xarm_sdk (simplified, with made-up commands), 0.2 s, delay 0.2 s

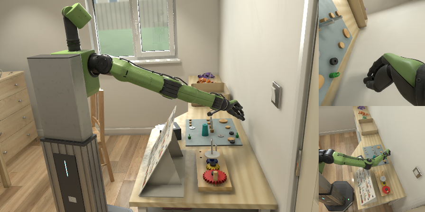R 386 -798 154, 18 -68 -71, 97 0 25, 12, tips 16 32 124, 24 58 125, 6 59 125, -10 43 56. Base. Camera -1111 -880 737, 88 34 -32, 34 -94 -6
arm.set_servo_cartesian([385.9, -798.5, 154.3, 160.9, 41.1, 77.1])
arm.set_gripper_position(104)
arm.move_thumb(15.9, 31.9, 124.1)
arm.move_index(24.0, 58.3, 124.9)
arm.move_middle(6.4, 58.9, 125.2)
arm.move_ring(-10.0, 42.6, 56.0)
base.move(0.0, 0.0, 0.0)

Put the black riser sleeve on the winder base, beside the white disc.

arm.set_servo_cartesian([331.0, -786.1, 136.8, 170.7, 37.1, 99.0])
arm.set_gripper_position(0)
arm.move_thumb(15.9, 45.9, 120.1)
arm.move_index(22.7, 53.5, 123.2)
arm.move_middle(6.3, 51.4, 122.4)
arm.move_ring(-10.0, 43.6, 56.0)
